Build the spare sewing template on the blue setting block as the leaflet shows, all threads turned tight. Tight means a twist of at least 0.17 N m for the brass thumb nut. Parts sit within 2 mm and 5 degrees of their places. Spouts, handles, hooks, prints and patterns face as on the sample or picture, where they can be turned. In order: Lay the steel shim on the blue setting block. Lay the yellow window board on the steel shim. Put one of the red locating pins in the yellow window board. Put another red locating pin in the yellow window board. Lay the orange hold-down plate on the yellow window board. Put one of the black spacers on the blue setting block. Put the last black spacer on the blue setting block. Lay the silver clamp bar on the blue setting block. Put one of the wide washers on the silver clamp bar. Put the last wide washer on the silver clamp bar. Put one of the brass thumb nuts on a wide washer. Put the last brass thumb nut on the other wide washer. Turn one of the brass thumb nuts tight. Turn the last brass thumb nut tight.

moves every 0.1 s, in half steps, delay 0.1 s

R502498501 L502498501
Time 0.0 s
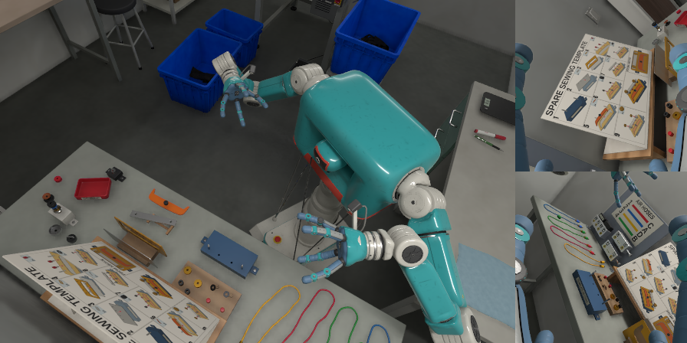C557 R507685428535508407406500465126t500427623i572500623m500572623r428500623e519739507 L542659307401511501502509600126t500573623i573500623m500427623r427500623e638700272

R502494501 L502494501
R502484501e503480512 L502484501e502486501
R502470501e506460520 L502470501e506470501
R502460501e506450520 L502458501e508458502
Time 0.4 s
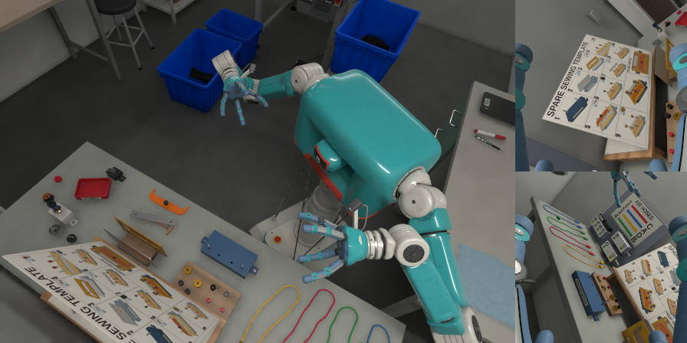C557 R507682428535508407406500465126t500427623i572500623m500572623r428500623e519735509 L542656307401511501502509600126t500573623i573500623m500427623r427500623e639697272

R502452501e501446516 L502450501e504452500
R500446500e498442514 L502446501e500448500
R500446500e499444513 L500448500e502450501
R502450501e500448509 L502450501e502452501
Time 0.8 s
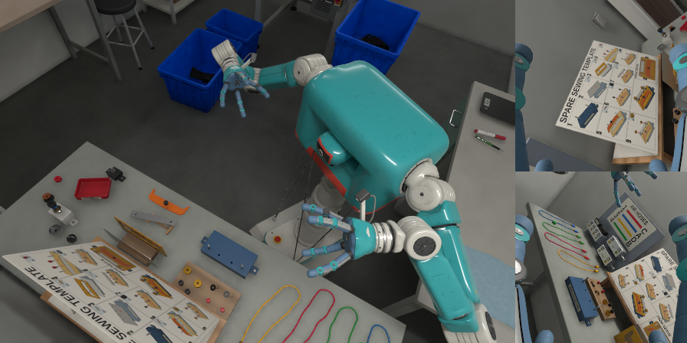C557 R507671428535508407406500465126t500427623i572500623m500572623r428500623e519723512 L542645307401511501502509600126t500573623i573500623m500427623r427500623e639686272

R502454501e501452507 L502452501e502456501
R500460500e504458506 L501460503e504460502
R500460500e505458504 L499460502e504462502
R502454501e502454505 L500454500e502458501
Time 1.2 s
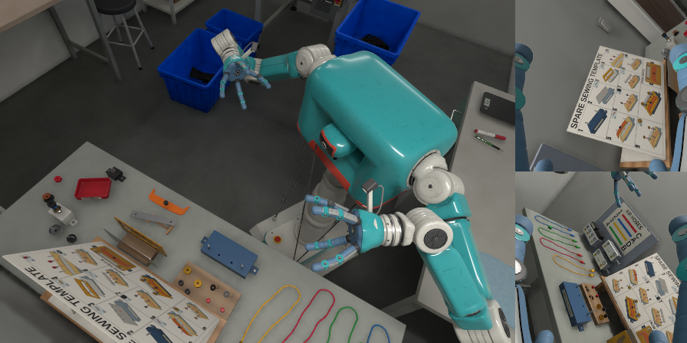C557 R507662428535508407406500465126t500427623i572500623m500572623r428500623e519713514 L542636307401511501502509600126t500573623i573500623m500427623r427500623e639676272

R501456503e502454505 L502456501e504458502
R499456502e502456505 L502456501e504458502
R500456500e502454505 L502458501e504460502
R503456499e502454505 L500456500e502458501
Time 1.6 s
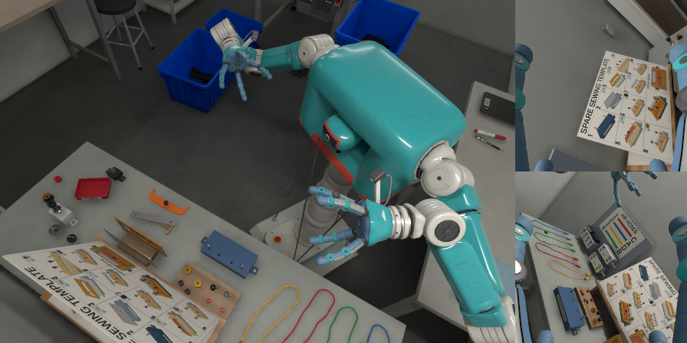C557 R507653428535508407406500465126t500427623i572500623m500572623r428500623e519702515 L542627307401511501502509600126t500573623i573500623m500427623r427500623e640667273

R502458501e504456506 L500458500e502458501
R502462501e506458507 L500462500e505462503
R502474501e510466507 L502474501e507474503
R502488501e508484506 Le505488503
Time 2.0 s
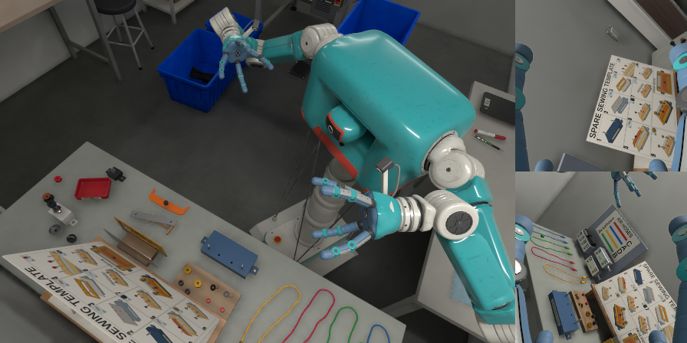C557 R507645428535508407406500465126t500427623i572500623m500572623r428500623e521693516 L542620307401511501502509600126t500573623i573500623m500427623r427500623e641659273

hold
hold
hold
hold
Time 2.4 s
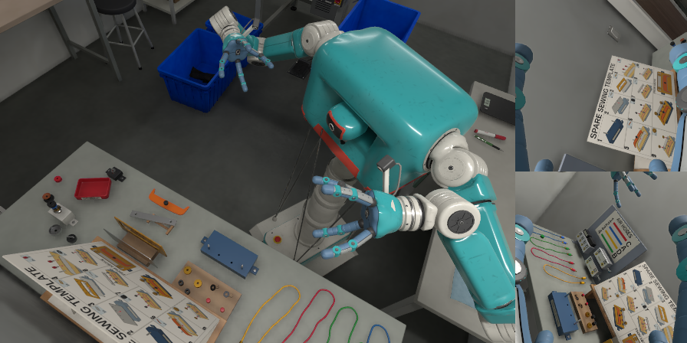C557 R507645428535508407406500465126t500427623i572500623m500572623r428500623e521693516 L542620307401511501502509600126t500573623i573500623m500427623r427500623e641658273

hold
B500500495
B501500485
B502500470
L501496503 B503499458
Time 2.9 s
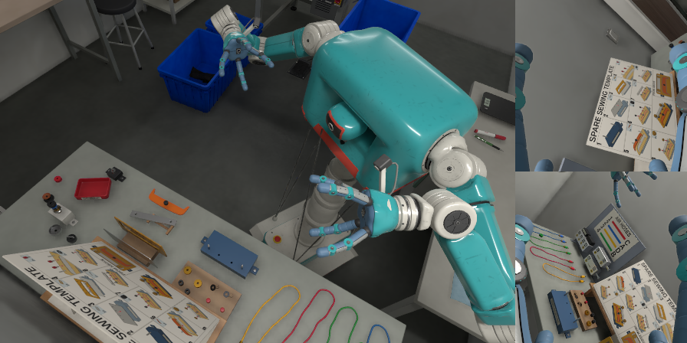C557 R508645431531508405405500469126t500427623i572500623m500572623r428500623e525693519 L538619309401511505506509599126t500573623i573500623m500427623r427500623e635658271

R499498502 B504498448
L496498500 B504497439
R499498502 B504496432
B505495429
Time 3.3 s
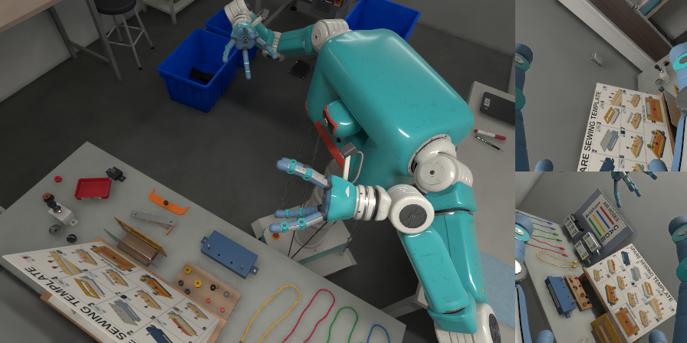C557 R511645446514508401401500486126t500427623i572500623m500572623r428500623e543693530 L519619321403511522523509597126t500573623i573500623m500427623r427500623e609658266

B506493427
L495498503 B506491427
B505490428
B505488433
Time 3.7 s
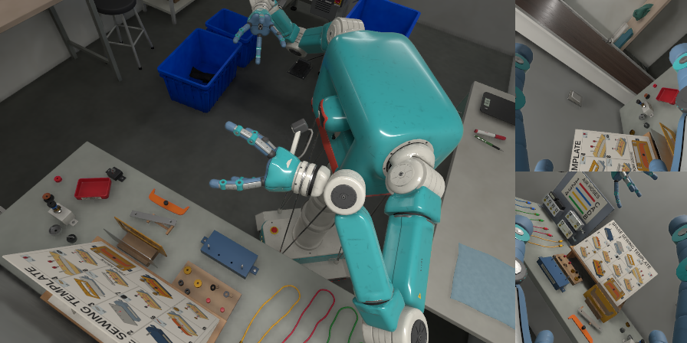C557 R519645465491508401400500509126t500427623i572500623m500572623r428500623e570693538 L497619341411511544545509589126t500573623i573500623m500427623r427500623e571658267

B505485440
L500498500 B505484445
B503482454
L502498498 B502481465
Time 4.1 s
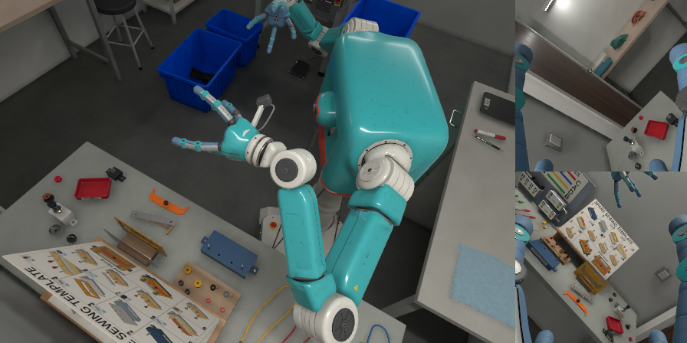C557 R527645478473508404404500527126t500427623i572500623m500572623r428500623e590693540 L483619360421511560561509579126t500573623i573500623m500427623r427500623e543658273

B501480473
R500498500 B500478484
L500498500 B499478494
B504477499
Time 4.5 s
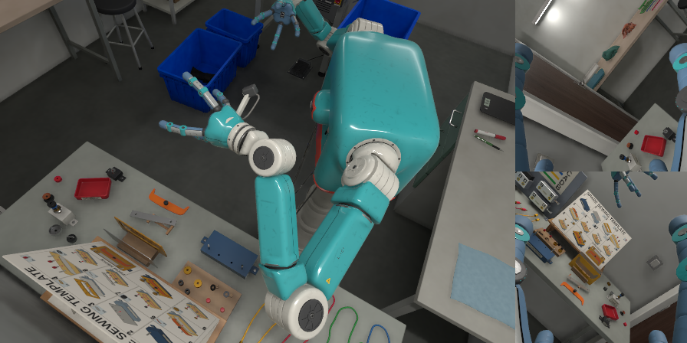C557 R529645481468508406405500532126t500427623i572500623m500572623r428500623e596693540 L479620366424511564565509576126t500573623i573500623m500427623r427500623e534658276

R506496499 B516477502
B530478516
R482502503 L484504503 B541480526
L489502497 B550481530
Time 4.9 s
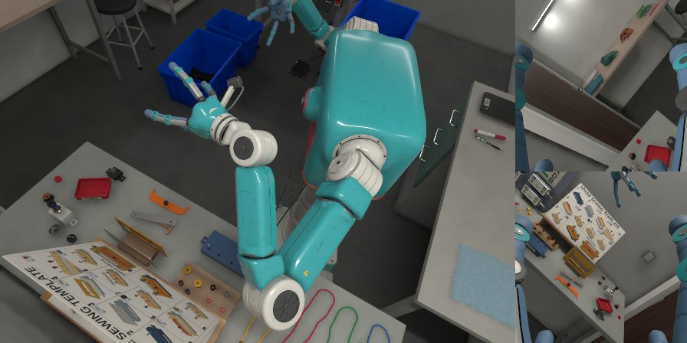C557 R519645486465508407407500535126t500427623i572500623m500572623r428500623e587693543 L465619372426511566567509573126t500573623i573500623m500427623r427500623e517658281

B555483534
B558484537
R502498499 L502498499 B557486538
B552487537
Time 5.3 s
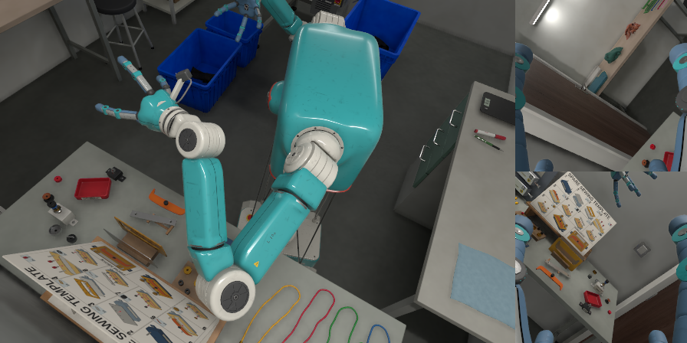C557 R492645489467508406406500534126t500427623i572500623m500572623r428500623e560693548 L441620374425511565566509575126t500573623i573500623m500427623r427500623e495658284

B544488536
B532489534
B519490531
B507490530
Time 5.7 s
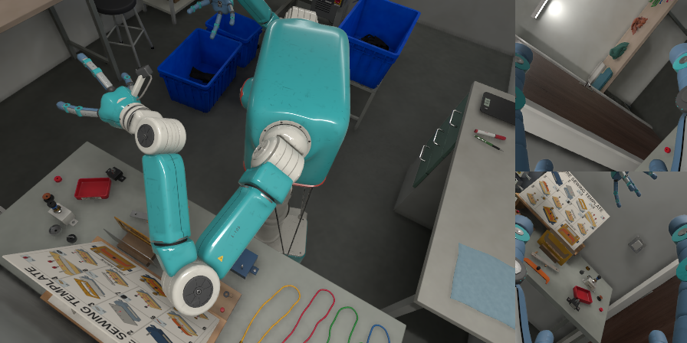C557 R475645490469508405405500531126t500427623i572500623m500572623r428500623e541693551 L427620374423511563564509577126t500573623i573500623m500427623r427500623e484658285

B500491527
B497492520
B497493523
B497494531
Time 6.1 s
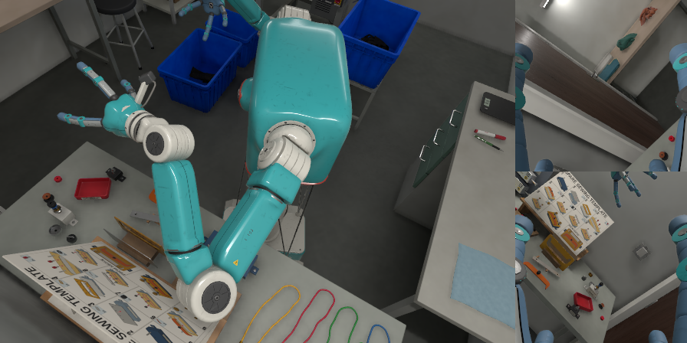C557 R470645486476508403403500524126t500427623i572500623m500572623r428500623e531693551 L431619366419511557558509581126t500573623i573500623m500427623r427500623e494658282

B497494539
B497495546
B498496551
R500498498 L502498500 B498498559
